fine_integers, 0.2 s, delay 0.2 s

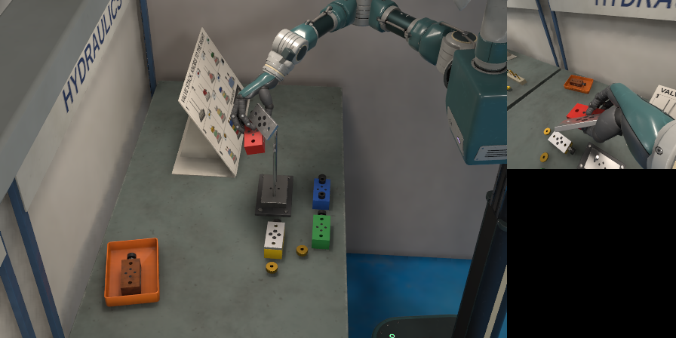R 584 -85 298, -3 57 -82, 100 5 -1, 25, tips 15 24 124, 20 51 119, 3 77 126, -13 74 121, -27 71 109. Base. Camera 647 1336 1334, -3 -77 -64, -100 5 -1
58400,-8526,29770,-18235,-19087,-5649,2506,1499,2404,12385,1991,5102,11949,320,7718,12623,-1292,7411,12140,-2721,7148,10878,0,0,0

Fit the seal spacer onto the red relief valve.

58248,-8597,30134,-18242,-19097,-5652,1004,1579,6215,10784,1972,5007,11922,507,5306,11633,-1185,6603,11954,-2574,6875,10847,-1060,9,-314
